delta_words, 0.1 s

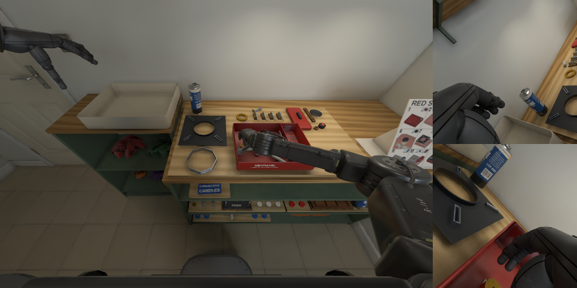R 125 500 457, -3 96 27, -19 -27 94, 42, tips 14 10 105, 20 65 105, 6 65 105, -8 34 55, -18 33 50. L -360 155 390, 16 95 26, -50 31 -81, 81, tips 13 10 103, 18 -89 104, 3 -90 105, -11 -90 102, -24 -88 86. Base. Head 0 48. Camera 562, 0 74 67, 100 0 0

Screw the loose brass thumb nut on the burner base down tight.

R down 4 near 2 tipnear 5 ccw 11 tipright 3 close 7t500510499i499500500m499500499r500500498l501500498 L right 0 B500500500
